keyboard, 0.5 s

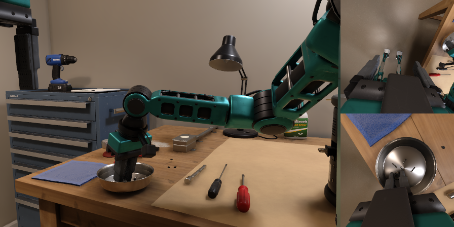R -122 253 654, -24 94 25, 72 0 70, 16. L -221 7 332, 0 100 0, 44 0 90, 94. Camera 1052, 0 14 99, 100 1 0

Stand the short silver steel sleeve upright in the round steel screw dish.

R> r1 z15
